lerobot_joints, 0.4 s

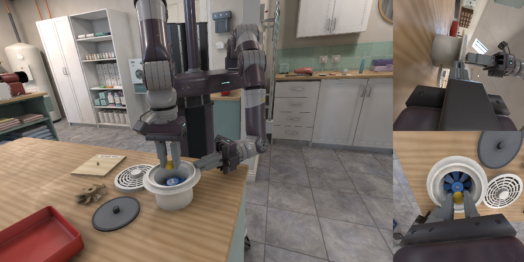R joints 10 35 35 79 0 31 -158, 477 -265 109, 0 0 -100, -53 -85 0, 26. L joints -22 80 32 52 -59 -80 104, 471 -184 72, 17 -98 -2, 1 -2 100, 4. Torso joints 769. Base. Camera 940 -335 374, -89 29 -36, 33 94 -7
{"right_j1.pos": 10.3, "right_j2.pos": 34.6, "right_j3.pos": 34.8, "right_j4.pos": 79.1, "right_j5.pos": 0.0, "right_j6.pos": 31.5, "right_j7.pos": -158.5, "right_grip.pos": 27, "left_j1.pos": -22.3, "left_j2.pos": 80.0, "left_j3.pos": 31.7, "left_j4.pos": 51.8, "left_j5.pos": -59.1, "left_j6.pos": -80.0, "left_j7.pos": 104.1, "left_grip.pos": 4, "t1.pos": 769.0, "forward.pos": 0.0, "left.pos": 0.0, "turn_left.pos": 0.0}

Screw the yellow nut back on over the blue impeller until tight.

{"right_j1.pos": 10.3, "right_j2.pos": 35.5, "right_j3.pos": 34.2, "right_j4.pos": 77.9, "right_j5.pos": -0.2, "right_j6.pos": 32.0, "right_j7.pos": -159.2, "right_grip.pos": 0, "left_j1.pos": -22.4, "left_j2.pos": 79.9, "left_j3.pos": 31.7, "left_j4.pos": 52.0, "left_j5.pos": -59.1, "left_j6.pos": -79.6, "left_j7.pos": 104.7, "left_grip.pos": 0, "t1.pos": 768.8, "forward.pos": 0.0, "left.pos": 0.0, "turn_left.pos": 0.0}
